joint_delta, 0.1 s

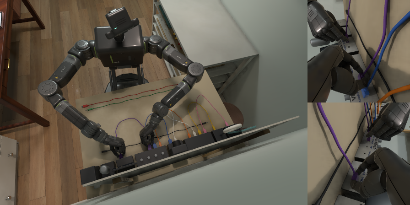R joints 107 34 -99 79 109 -24 -81, 717 -65 37, 77 11 -63, -14 99 1, 5, tips 18 33 124, 15 62 125, 6 45 63, -10 43 56, -22 42 50. L joints 109 40 -102 97 55 -28 -20, 682 99 33, 78 10 -62, -13 99 0, 5, tips 20 -32 124, 16 -60 125, 6 -44 70, -10 -40 62, -22 -39 56. Torso joints 130. Base. Camera 863 45 997, -42 12 -90, 15 99 6

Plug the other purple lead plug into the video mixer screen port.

R494493507483504500488495t500529488i505473488m500500501r500500500l500500500 L524495471472581534431495t493492497i501508498m500500500r500500501l500500500 B500500500
